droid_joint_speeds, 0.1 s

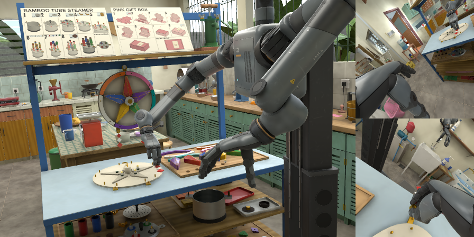R joints 38 68 -77 67 -45 62 57, 456 -329 923, -1 0 -100, -21 98 0, 7, tips 17 35 123, 25 59 124, 6 59 124, -13 42 57. L joints 48 135 -97 134 -160 -17 -123, 300 368 1083, 18 -10 -98, -86 47 -20, 96, tips 17 13 122, 29 -106 123, 6 -107 125, -18 -107 121. Torso joints 851. Base. Camera 504 1133 1381, -11 -98 -18, -99 12 -7

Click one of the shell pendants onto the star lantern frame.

[0.10, -0.57, -0.02, -0.73, 0.08, 0.00, -0.01, 1.00, 0.000, 0.000, 0.000, 0.000, 0.000, 0.000, 0.000, 0.000, 0.000, 0.000, 0.000, 0.000, 0.00, 0.01, -0.01, 0.01, 0.00, 0.00, -0.01, 0.00, 0.000, 0.000, 0.000, 0.000, 0.000, 0.000, 0.000, 0.000, 0.000, 0.000, 0.000, 0.000, 0.000, 0.000, 0.000, 0.00]
